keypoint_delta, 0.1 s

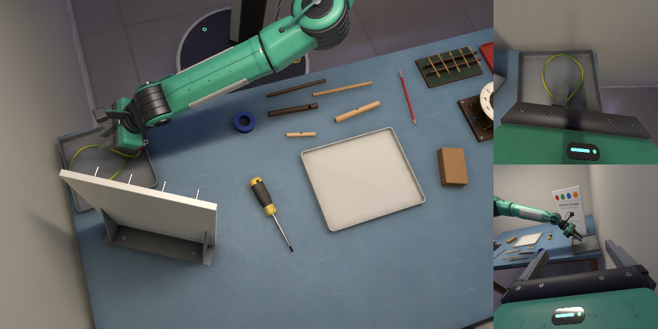R -416 734 751, 39 18 -90, -92 4 -39, 110. L -265 955 397, -65 75 -8, -14 -1 99, 25. Camera 1039, 7 94 34, 100 -7 0

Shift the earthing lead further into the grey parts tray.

R500500500500500500500500500 L487520498502499519491499518
